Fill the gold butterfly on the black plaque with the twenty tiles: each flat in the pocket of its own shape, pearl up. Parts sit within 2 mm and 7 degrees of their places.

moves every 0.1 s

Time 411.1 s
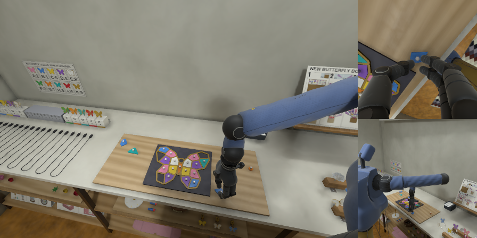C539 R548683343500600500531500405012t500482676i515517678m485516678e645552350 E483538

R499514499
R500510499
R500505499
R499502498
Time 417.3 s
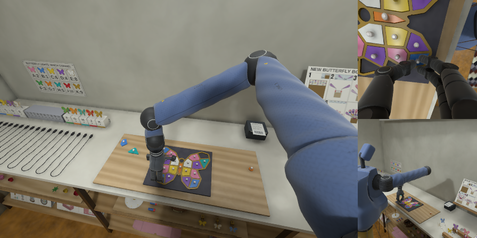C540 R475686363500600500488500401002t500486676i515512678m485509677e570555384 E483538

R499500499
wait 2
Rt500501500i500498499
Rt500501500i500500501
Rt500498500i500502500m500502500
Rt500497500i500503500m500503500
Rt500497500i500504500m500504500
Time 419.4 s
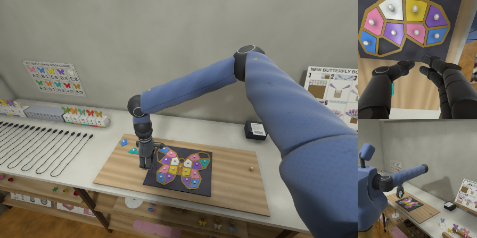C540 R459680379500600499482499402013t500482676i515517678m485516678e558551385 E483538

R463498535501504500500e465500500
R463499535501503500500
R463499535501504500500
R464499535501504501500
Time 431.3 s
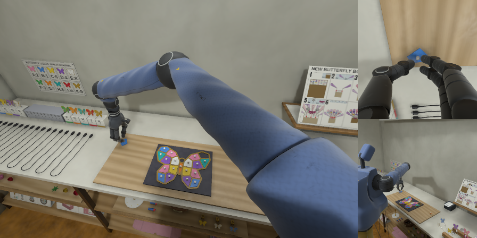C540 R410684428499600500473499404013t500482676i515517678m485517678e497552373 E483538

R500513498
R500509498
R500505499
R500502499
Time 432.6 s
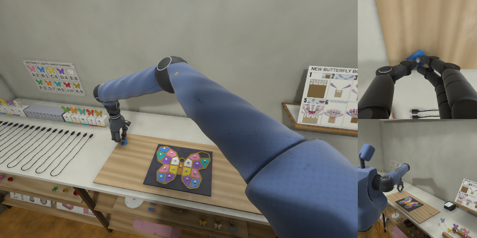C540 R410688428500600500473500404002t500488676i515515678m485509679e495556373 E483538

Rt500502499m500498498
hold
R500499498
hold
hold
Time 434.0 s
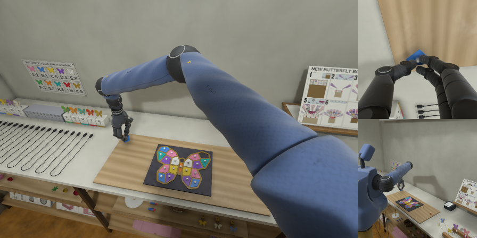C540 R418678426500600501461501408001t500487676i515513678m485507677e505548376 E483538

R546496489499520500500e550498516
R550499488499522500500e552500514
R550499488499522500500e553503512
R549500487499522500500e550506509
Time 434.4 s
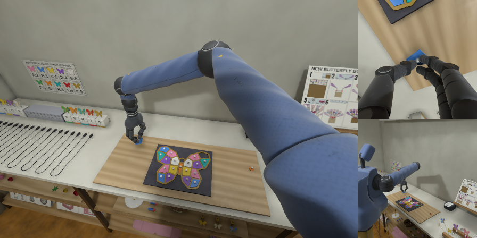C540 R440678421499600501433500426001t500487676i515513678m485507677e530547383 E483538

R549499487499522499500e551506507
R549500487499522499500e548505504
R549499488499522500500
R550500488499522500500
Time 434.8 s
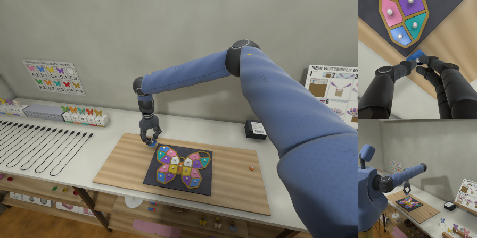C540 R462677416499600500412500452001t500487676i515513678m485507677e554547385 E483538

R550498489499522500500
R549499488499522499500e546505496
R549499487499522499500e546504495
R549499487499521500500e548505492
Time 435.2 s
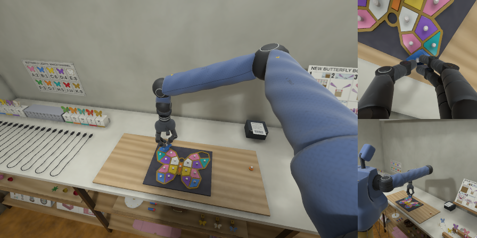C540 R484678410500600500401500485001t500487676i515513678m485507677e577550383 E483538

R549499488500521500500
R549500488500522499500
R549497489499522499500
R550499488499522500500e548504483
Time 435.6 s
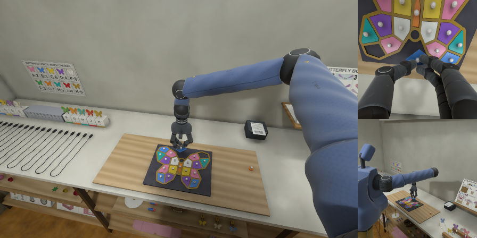C540 R505678406500600500402500518001t500487676i515513678m485507677e599551377 E483538

R550499488500522500500e548503481
R549498488499522499500e544504481
R547498488499522500500e542504479
R543501489500519500500e538505479
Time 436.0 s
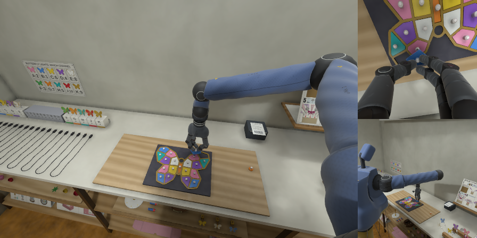C540 R527678401499600500413500550001t500487676i515513678m485507677e619552368 E483538

R535500491500515499500
R523502494499511499500
R511509496
R503511498500502500500
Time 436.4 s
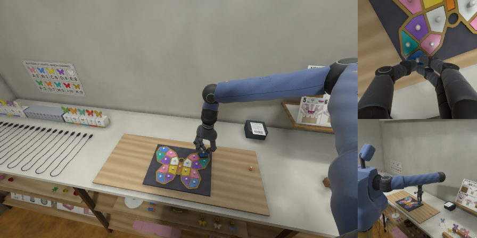C539 R535681399500600499420500560001t500487676i515513678m485507677e628554363 E483538

R500508499
R500504499
hold
hold
hold
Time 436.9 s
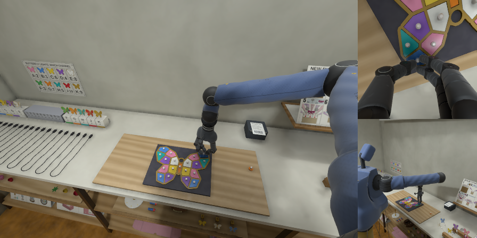C540 R536683399500600499421500561001t500487676i515513678m485507677e629556363 E483538

hold
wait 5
R499499499500499500500
R499499501500498500500
R499500501
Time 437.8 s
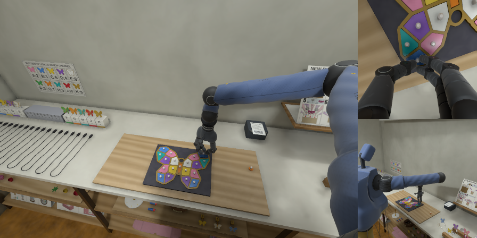C540 R535683400499600499420500560001t500487676i515513678m485507677e628556363 E483538

R499501500
R500501499
R500501498
R499502498
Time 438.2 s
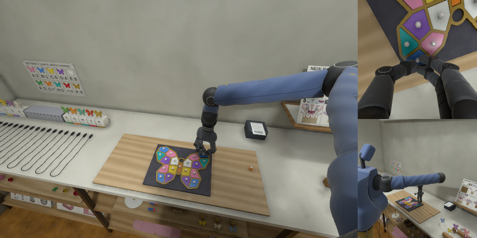C540 R536685400499600499420500560001t500487676i515513678m485507677e628557363 E483538

R499502499
hold
hold
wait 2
Rt500501500i500498499
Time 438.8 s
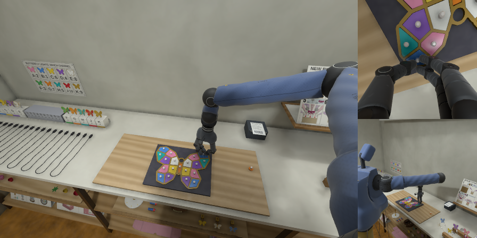C540 R536685400499600499420500560001t500487676i515513678m485507677e628557363 E483538

Rt500501500i500499500
Rt500499500i500502500m500502500
Rt500497500i500503500m500503500
Rt500496500i500504500m500505500
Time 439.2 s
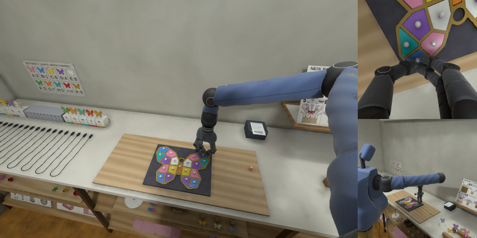C540 R536685400499600499420500560005t500485677i515516678m485509677e628557363 E483538

hold
Ri500501500m500505501
Rt500499500m500505501
R499497498
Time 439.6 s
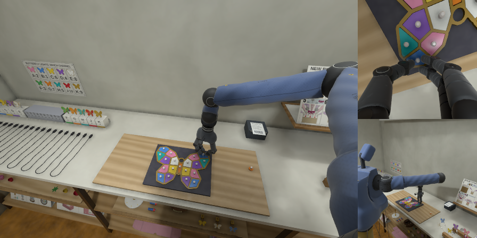C540 R536685400499600499420500560011t500482677i515518678m485515678e628557363 E483538

R499493498
R501487498
R503483498
R512484495500504499500
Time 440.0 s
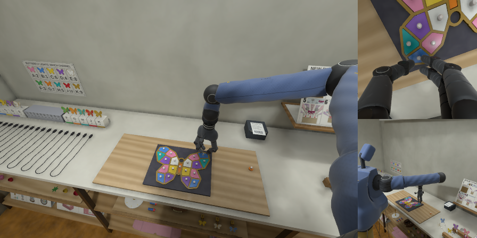C540 R537680399499600499420500560012t500482677i515517678m485516678e630555362 E483538

R525491490500509499500e522495485
R537496485500512500500e533498476
R546498482500514500500e539502469
R549498481500516500500e541502465
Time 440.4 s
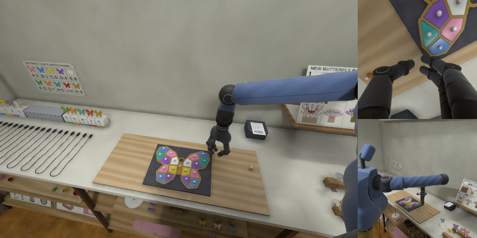C540 R555678393500600500434500575012t500482677i515517678m485516678e643553352 E483538

R549499480500516500500
R549499481500516499500
R549500481500516499500
R549499481500516499500
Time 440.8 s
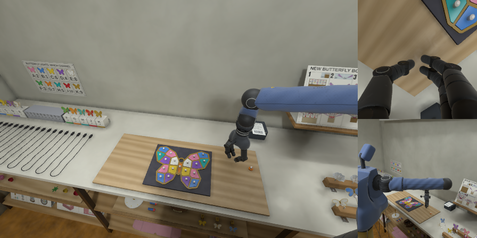C539 R576679385500600500454500589012t500482677i515517678m485516678e660556334 E483538

R550498480500516500500
R545498482500514500500
R538499485500512499500
R528499489500510499500
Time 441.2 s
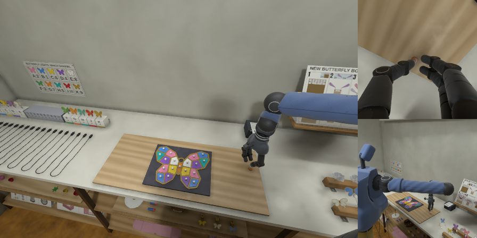C539 R595679378500600500473500596012t500482677i515517678m485516678e673558316 E483538

R515499493500506499500
R506498496
hold
hold
R499499499
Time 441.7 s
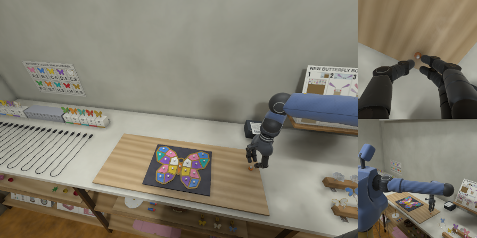C539 R598679377501600500476500597012t500482677i515517678m485516678e675558312 E483538

hold
hold
hold
R499502499
R499506499
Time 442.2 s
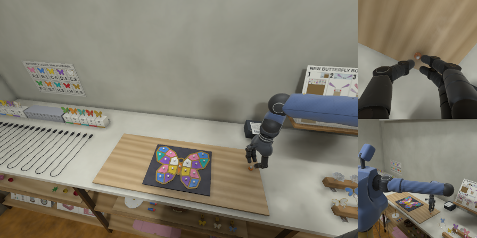C539 R598680377501600500476500597012t500482677i515517678m485516678e675558312 E483538

R500510499
R500513499
R499512499
R499509499e499500503
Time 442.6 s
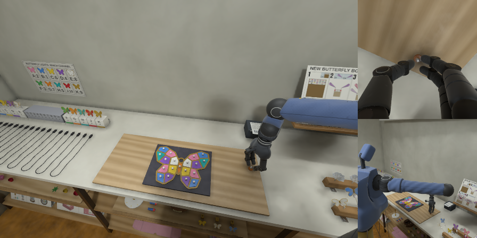C539 R598686377501600500476500597012t500482677i515517678m485516678e674559314 E483538

R499505499e499498502
R499501499
hold
hold
R499499499
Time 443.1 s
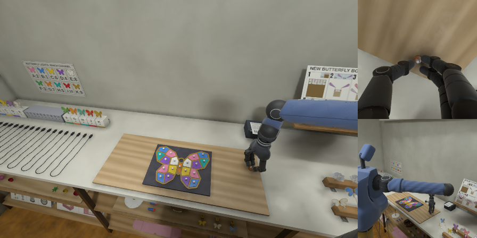C539 R598687377501600500476500597012t500482677i515517678m485516678e674559314 E483538

hold
Rt500504500i500495500m500496500
Rt500505500i500494500
Rt500505500i500494500m500496500
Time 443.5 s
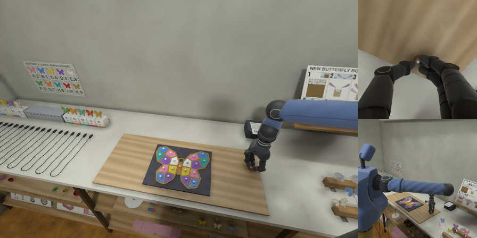C539 R598687377501600500476500597006t500486677i515514679m485513678e674559314 E483538

Rt500505500i500497499m500495500
Rt500499500i500499499
Rt500499499m500495500
Rt500503499i500496499m500500499
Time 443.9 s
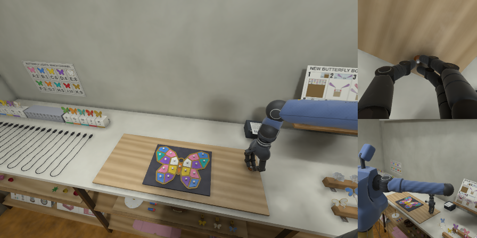C539 R598687377501600500476500597003t500486677i515513678m485508678e674559314 E483538

Rt500506498m500500499
hold
Rt500504499
hold
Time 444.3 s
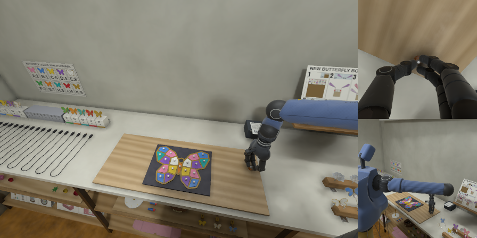C539 R598687377501600500476500597001t500488677i515514679m485509677e674559314 E483538

Ri500496498
hold
hold
R499498499
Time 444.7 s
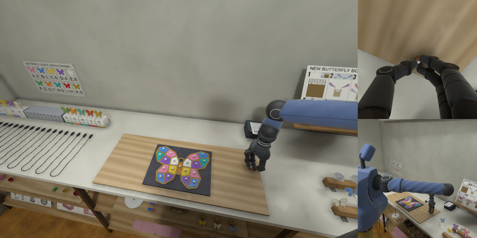C539 R598687377501600500476500597001t500488677i515514678m485509677e674559314 E483538

R499494499
R499490499
R498483498
R493477499
